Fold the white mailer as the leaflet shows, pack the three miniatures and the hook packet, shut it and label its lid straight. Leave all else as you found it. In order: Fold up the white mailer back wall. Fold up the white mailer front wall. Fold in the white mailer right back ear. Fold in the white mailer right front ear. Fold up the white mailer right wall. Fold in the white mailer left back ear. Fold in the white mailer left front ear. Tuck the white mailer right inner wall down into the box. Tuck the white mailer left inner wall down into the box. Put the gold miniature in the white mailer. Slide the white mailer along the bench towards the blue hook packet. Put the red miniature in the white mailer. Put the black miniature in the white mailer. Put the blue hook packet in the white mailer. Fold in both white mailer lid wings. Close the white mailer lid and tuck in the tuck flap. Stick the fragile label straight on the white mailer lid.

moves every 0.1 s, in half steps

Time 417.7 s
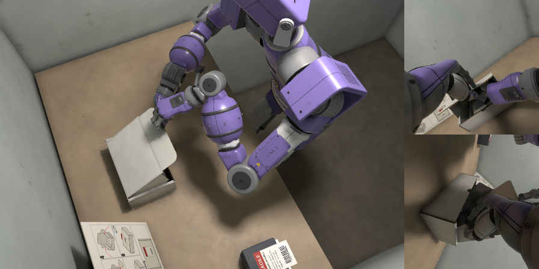C564 R449793402417541462540497408027t515524625i521566625m504566625r487567622e510775508 L471767396471595490590531532008t515465625i521441625m504442625r487441622e535769351

Li500501500
hold
R509496504
R530484517
R545474531501498498500
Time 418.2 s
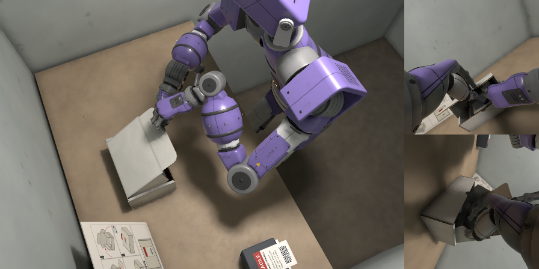C564 R453791405417541462540497408026t515526624i521566625m504566625r487567622e512775510 L471767396471595490590531532008t515465625i521442625m504442625r487441622e535769351

R545470541504498495500t499503500
R528470553506500489500t500501500
R497474568508500483500e483438562
R468482571508500479500e459416562 L500500500
R436488559505502476500
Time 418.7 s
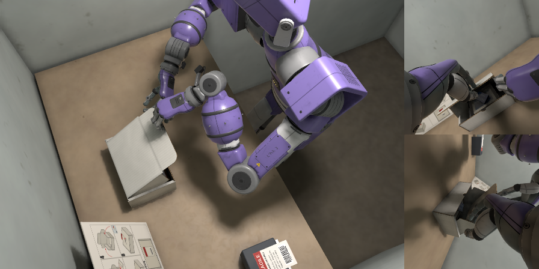C564 R454785421424554464540496409024t515527624i521566625m504566625r487567622e510761526 L471767396471595490590531532008t515465625i521442625m504442625r487441622e535769351

R410490538503504472500
R398492506500506470500
R392492484497506468500e435502447
R395492477495506466500e441522429
R397492468495506466500e437522413
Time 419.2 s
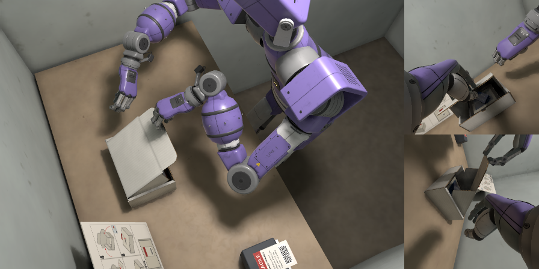C564 R426783420442574467532483407024t515527624i521566625m504566625r487567622e491753518 L471767396471595490590531532008t515465625i521442625m504442625r487441622e535769351

R405498454495508464500
R419506438497510460500
R441516419499510457500
R460524406499512457500
R470528400499512457500
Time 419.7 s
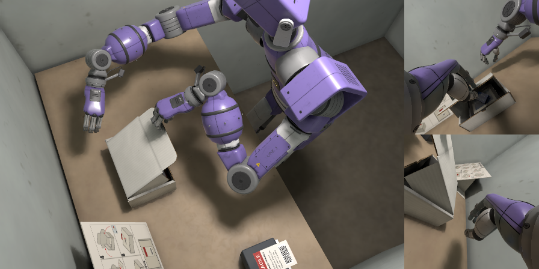C564 R410787400471590468515471406024t515527624i521566625m504566625r487567622e475754487 L471767396471595490590531532008t515465625i521442625m504442625r487441622e535769351

R479532407500512463500
R496536425501508476500
R512542447501506488500
R520542463501504496500
R525540469
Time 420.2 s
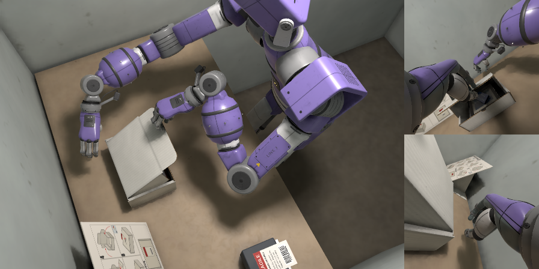C564 R411796384485594468506469405024t515527624i521566625m504566625r487567622e473752464 L471767396471595490590531532008t515465625i521442625m504442625r487441622e535769351

R529540471
R529534477
R527520490
R522510501
hold
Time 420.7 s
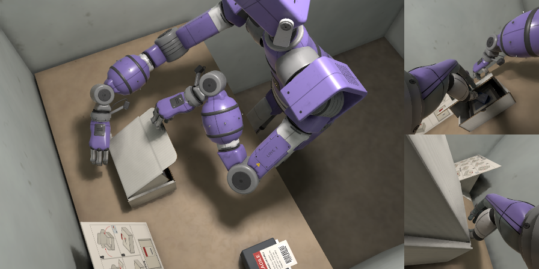C564 R418803380485594469505469405024t514528624i521566625m504566625r487567622e476758465 L471767396471595490590531532008t515465625i521442625m504442625r487441622e535769351

R504502501 Li501500501
hold
Rt502499501
Rt503499501 L504508501
L514526505499500504500i499500499
Rt504500500 L523544509497500508500
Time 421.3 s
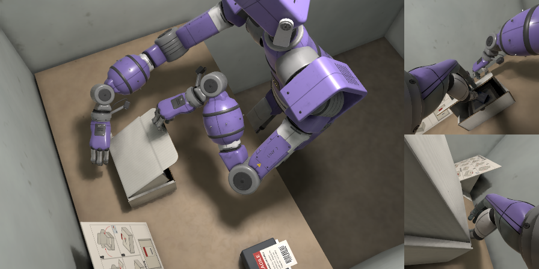C564 R418803380485594469506469405024t513527625i521566625m504566625r487567622e476758465 L472769397470595490589532532008t515465625i522442626m504442625r487441622e537770351

L524550511497500508500i499499499e537518487
R502502501t504500500 L523550509497500508500
R503502500 L520552507497500508500
Rt504500500 L515554506497500510500m501499501
R504502501 L512554507496500512500
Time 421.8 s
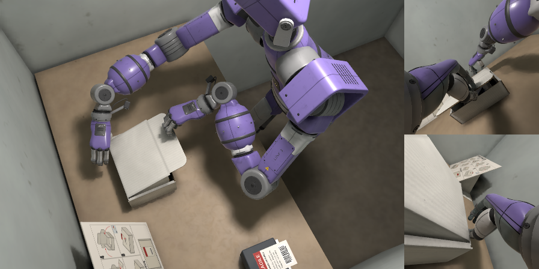C564 R418803380485594469506469405024t514527624i521566625m504566625r487567622e476758465 L477783399462591486586541531009t515465625i521441625m504442625r487441622e547775349

L511554506496500512500e534512491
R502502501500502500500 L510556503495500514500e532510491
L509556502493500520500e535510493
R503502500 L504556501490500530500e536512499
R504502501 L498556499487500538500m499500500e532512504
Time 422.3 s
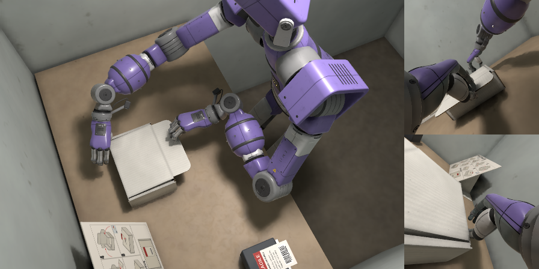C564 R418803380485594469505469405024t515528624i521566625m504566625r487567622e476758466 L479798400446582481577558527010t515466625i521441625m505441626r487441622e557779347

L497556498485500544500t500498499e523512509
Rt504499501 L495546496486500539500t501496499
L495528496492502521500m500501500
Lt501495499
Rt505499500 L497504498
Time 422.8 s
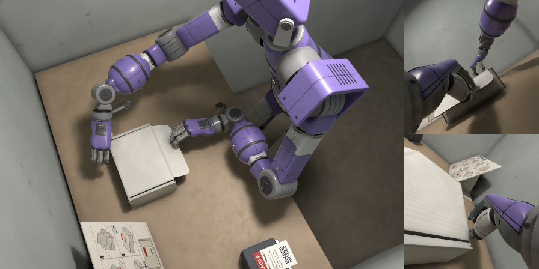C564 R418803380485594469505469405024t514527625i521566625m504566625r487567622e476758466 L478806400426563474559578520011t515466625i521441625m504440625r487441622e560781349

Lm500503500
L494498495t501496499
L488484493500498503500m500504499
L482470491t501495498
L480458490
